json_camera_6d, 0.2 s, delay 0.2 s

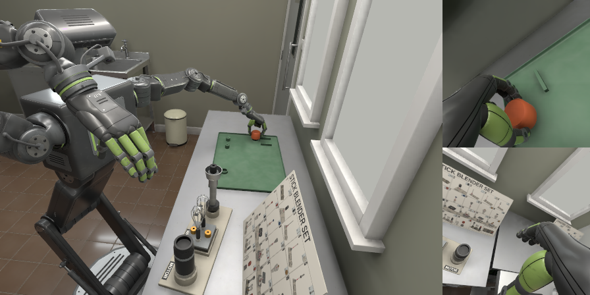R -180 26 490, -4 86 51, 92 23 -32, 96, tips 15 -12 123, 21 106 124, 4 106 125, -13 107 122, -28 104 102. L 198 -78 1478, -3 86 51, -100 -3 0, 44, tips 15 -16 124, 24 -75 125, 6 -75 125, -9 -40 59, -21 -40 53. Base. Camera 721, 3 -86 -51
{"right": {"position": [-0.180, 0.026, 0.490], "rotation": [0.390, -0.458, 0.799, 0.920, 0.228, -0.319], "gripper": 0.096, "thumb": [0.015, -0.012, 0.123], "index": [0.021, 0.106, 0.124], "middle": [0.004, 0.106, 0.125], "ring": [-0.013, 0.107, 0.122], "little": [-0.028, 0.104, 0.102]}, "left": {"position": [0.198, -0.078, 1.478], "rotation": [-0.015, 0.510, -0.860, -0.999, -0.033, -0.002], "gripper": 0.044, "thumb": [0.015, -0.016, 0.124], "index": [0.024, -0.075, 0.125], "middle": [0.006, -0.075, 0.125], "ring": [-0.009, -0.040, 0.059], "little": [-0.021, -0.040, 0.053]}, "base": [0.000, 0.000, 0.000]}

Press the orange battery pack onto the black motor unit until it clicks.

{"right": {"position": [-0.181, 0.026, 0.490], "rotation": [0.390, -0.458, 0.799, 0.920, 0.228, -0.319], "gripper": 0.096, "thumb": [0.015, -0.012, 0.123], "index": [0.021, 0.106, 0.124], "middle": [0.004, 0.106, 0.125], "ring": [-0.013, 0.107, 0.122], "little": [-0.028, 0.104, 0.102]}, "left": {"position": [0.199, -0.097, 1.437], "rotation": [-0.050, 0.507, -0.861, -0.998, -0.052, 0.028], "gripper": 0.029, "thumb": [0.016, -0.037, 0.120], "index": [0.023, -0.064, 0.123], "middle": [0.006, -0.064, 0.122], "ring": [-0.010, -0.041, 0.057], "little": [-0.021, -0.041, 0.051]}, "base": [0.000, 0.000, 0.000]}
